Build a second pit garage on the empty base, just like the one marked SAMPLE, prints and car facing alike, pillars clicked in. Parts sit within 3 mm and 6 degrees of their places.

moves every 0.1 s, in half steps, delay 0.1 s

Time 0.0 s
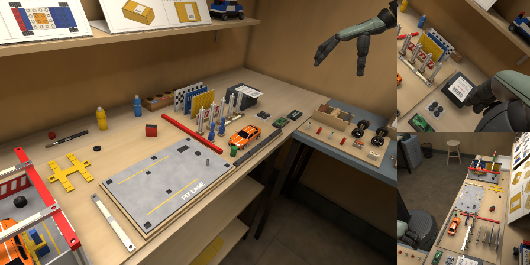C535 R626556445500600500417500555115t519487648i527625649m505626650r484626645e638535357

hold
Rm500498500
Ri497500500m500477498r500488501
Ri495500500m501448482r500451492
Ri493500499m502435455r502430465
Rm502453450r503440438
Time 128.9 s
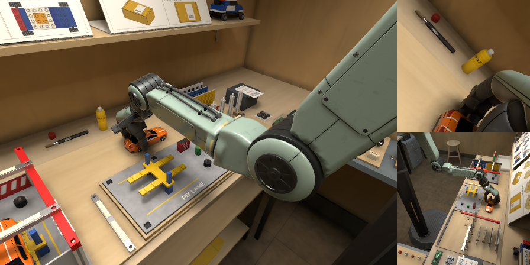C535 R459616395514598515428500569053t519518649i531591650m508591650r487548579e540552312

R500484500i498482496m499481494
R500480500t503540489i498480496m500479494r500500497
R500480500r500500497
R500488500r500500497
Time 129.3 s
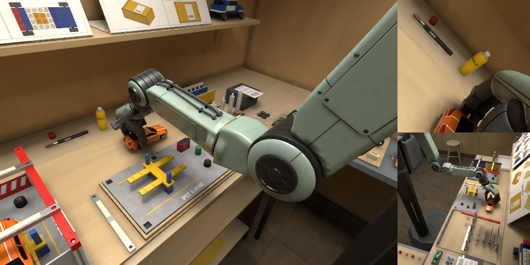C535 R459613395514598515428500569051t520520648i530591650m508591650r487548575e540552311

R500494500m499479493r500501497
Rr500501497
hold
R499496498r500501497
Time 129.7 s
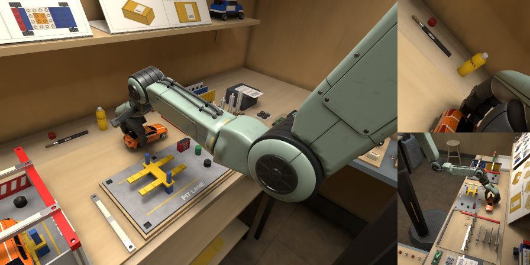C535 R459612395514598515428500569051t520520649i531591650m508591650r487549571e540552311

R500480496
R503464492
R510448475502500499500r500502499
R518440454
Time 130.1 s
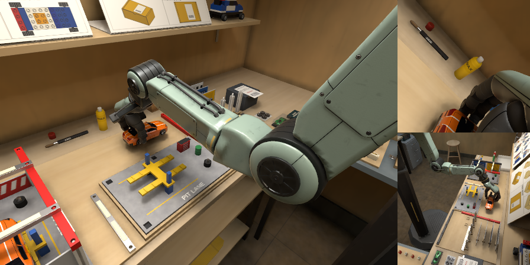C535 R459606393514598515428500569051t520520649i530591650m508591650r487550568e541552311

R524442435
R527452423501500497500
R530464415
R533470411500498496500
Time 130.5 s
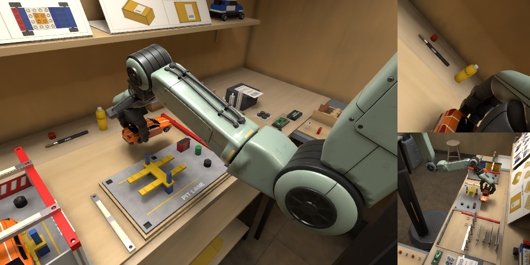C535 R465595379514598516428499569051t520520649i530591650m508591650r487552568e548555302

R534476410
R533482411501500497500
R533496411501500497500
R531512416
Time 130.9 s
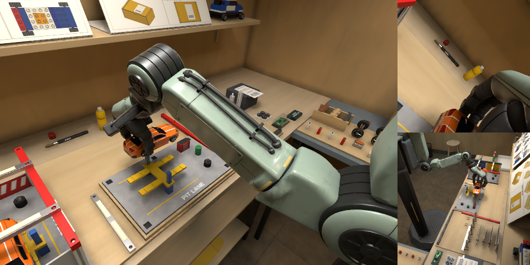C535 R472590359515597518427499569051t520520649i530591650m508591650r487552568e559557293

R521534439
R512548465
R506544486499500498500
R503530496
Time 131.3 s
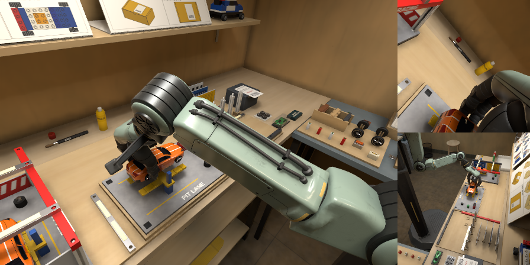C535 R477598348516597518427500569051t520520649i530591650m508591650r487552568e570557287

R499516498
hold
R500498500
hold
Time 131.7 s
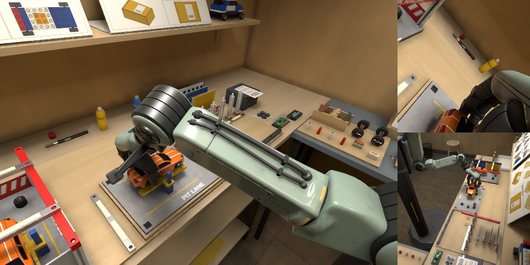C535 R477601347516597517427500569051t520520649i530591650m508591650r487552568e571557287

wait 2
R500500500
R500502500498498501500
R500504500t502540489i499480496
R500506500
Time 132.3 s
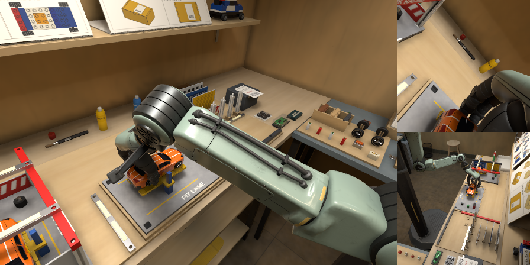C535 R477601348516597517427500568051t520520649i530591650m508591650r487552568e571557287

R501508502
R502508499
R502504499
R500500500
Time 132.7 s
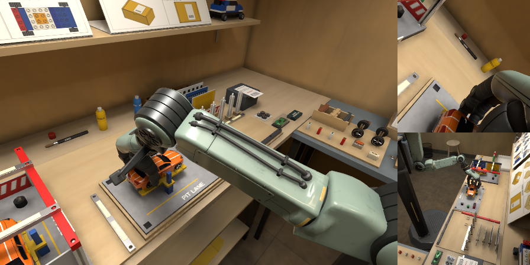C535 R477603348516597517427500568051t519520649i531591650m508591650r487552568e571557287

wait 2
Rt501521496i499490498m499489497
R500500500t500501500i500500501m500499500
Rt500499500i500501500m500501500
hold
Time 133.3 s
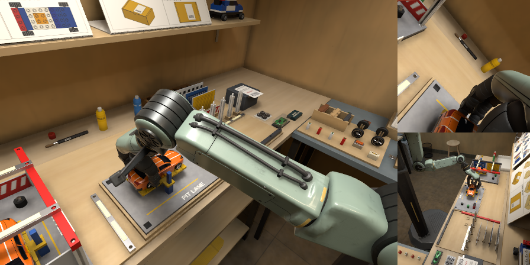C535 R477603348516597517427500568053t519519649i531591650m508591650r487552568e571557287

Rt500500499i500501500m500501500
Ri500501500m500501500
Rt500496500i500505500m500505500r500500501
Rt500493500i500508499m500508499r500498505
R500500500t500492501i499508500m500508500r500497508
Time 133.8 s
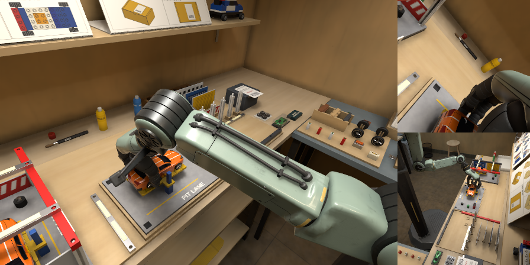C535 R477603348516597517427500568058t519517648i532594650m508594650r487552568e571557287

Rt500496500m500504500r500497508
Ri499501500r500499506
Rr500500504
Rt500501500
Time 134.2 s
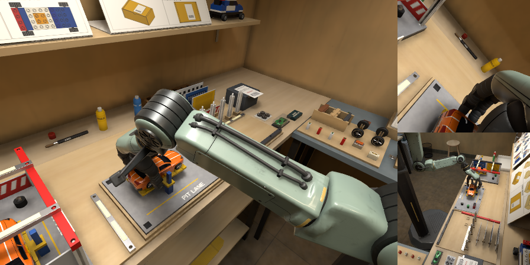C535 R477603348516597517427500568073t519510649i531602650m508602650r487548576e571557287

Rr500500502
hold
hold
R500484500
R500466500
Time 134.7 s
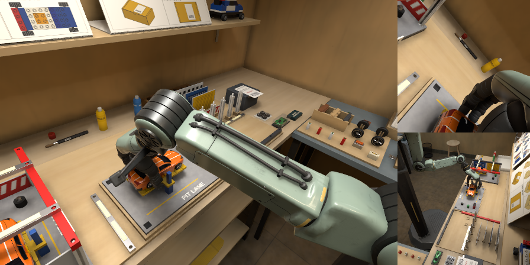C535 R477603348516597517427500568071t519511648i530601650m508602650r487549580e571557287

R500452500
R500448500
R500454500
R500468500
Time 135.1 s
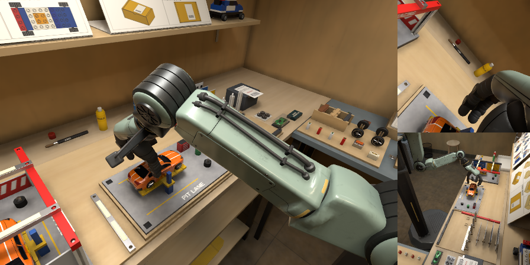C535 R477592348515597517427500568071t519511648i530601650m508601650r487549580e570557287

R500484500
hold
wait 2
Rt500497501i499504501m499494498
Rt500490501i496512501m498477487
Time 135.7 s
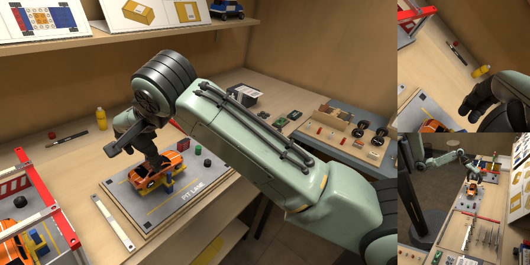C535 R477589348516597517427500568071t519511648i530601650m508601650r487549580e568557288

Rt500482500i493517500m498456463
Rt501481498i493515499m500460453
Rt501486498i493512498m501477456
Rm501493480
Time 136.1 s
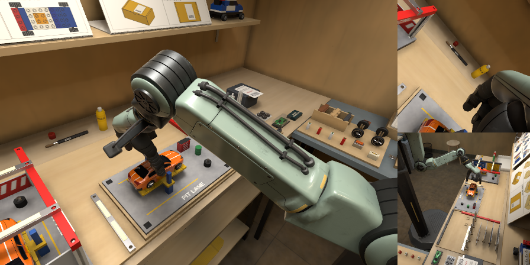C535 R477589348516597517427500568075t519494649i524619650m506559615r487549580e568557288

Rm501497492
Rm500500495
hold
Rm500501497
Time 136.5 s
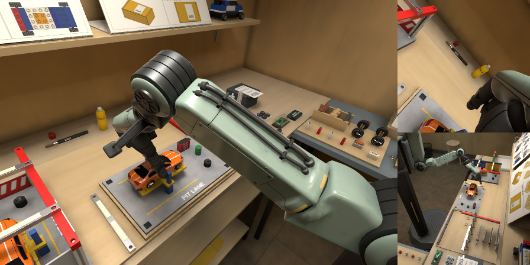C535 R477589348516597517427500568081t520487647i520623649m508551593r487549580e568557288

R503498505t500508501i500497501
R510492515t500511501i500493501
R517490532498500501500t500513501i500490501
R527492547497500504500t500511500i500490500
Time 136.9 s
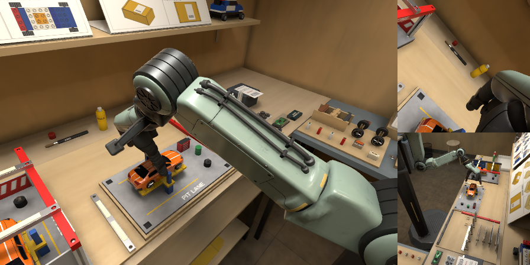C535 R478589349516597517427500568073t520494648i520619650m508552590r487549580e568557288

R536494560498502505500t499511500i499491499
R543496570497502504500t499511500i499490500
R543496575497502504500t500511500i500490500
R544496577498502505500t500511500i500489500
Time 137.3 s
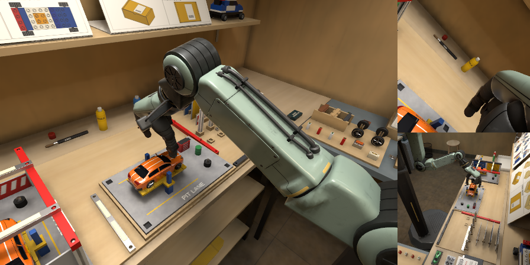C535 R485587362513598514427500568052t519508649i519606650m508552590r487549580e568557287

R544496577500502504500t500510500i500490500
R545496576499504503500t500510500i500490500
R545496576497504504500t500509500i500490500
R544496577498502505500t500509500i501489500
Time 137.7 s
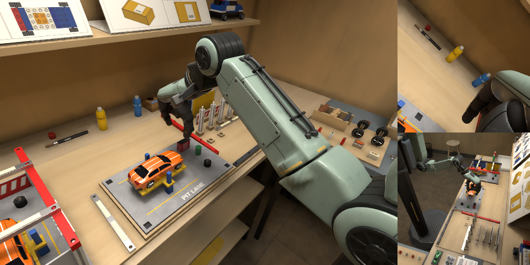C535 R493587377510599512428499569035t519519649i519594650m508552590r487549580e564557290

R544496577500502504500t500509500i500494500
R545496576499502503500t500503500i500494500
R545496574497502504500t500503500i500495500
R543496575497502504500i500496499
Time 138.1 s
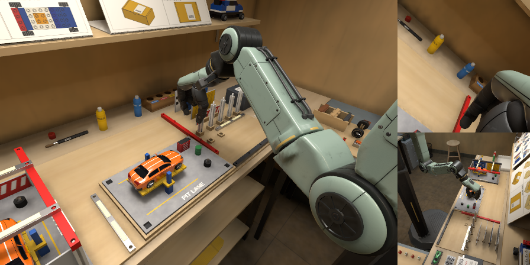C535 R504586396506599509429498571018t519530649i520584650m508552589r487549580e560557299

R544496577499502503500t501511497i502489497m500500498r500500498
R544496577500502504500t500501500i500499500m500501500r500499500
R545496576498502505500t500503500i500497500r500500499
R545496576497502504500t501507498i501493498m500500498r500500497
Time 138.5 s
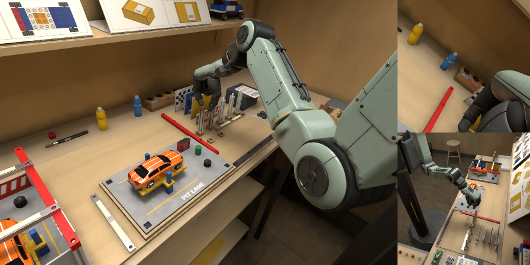C535 R514585413503600507430497571008t520537647i521575649m508552588r487548579e558555311

R545496576497502504500t500499500i500502500m500500501r500500501
R543496575500504504500i499505501
R541496571500504504500t499494502m500500502
R538498564499502503500
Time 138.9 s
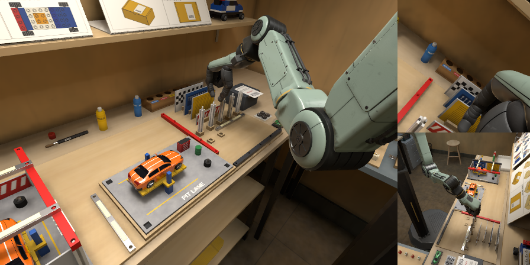C535 R523584429499600505431496573009t520536648i521576649m508553589r487548579e559551326

R531502551499500503500
R519510531
R509512514
R502506504
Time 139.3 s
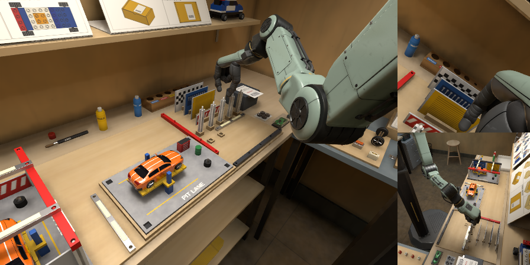C535 R530585441497600503432495573013t519533649i520579650m508553590r487548580e561546336

R500502500
R499500498500502500500
hold
R500500500
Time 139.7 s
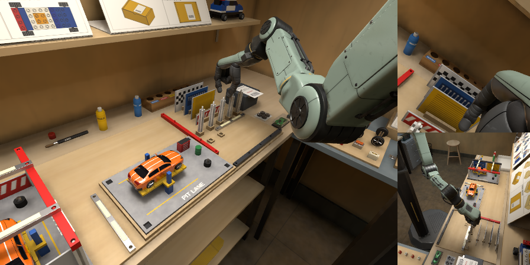C535 R530586441497600504432495573013t519533649i520579650m508553590r487548580e561546336

R500506500
R502518499501500502500
R502532499
R502540499
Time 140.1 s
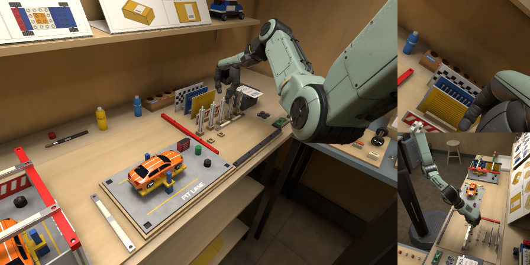C535 R530587441497600504432495574013t519533649i520579650m508553590r487548580e561547335

R500540500t500504500i500498500
R500538500t500506500i500496500
R500530500t500506500
Rt500505500i500496500
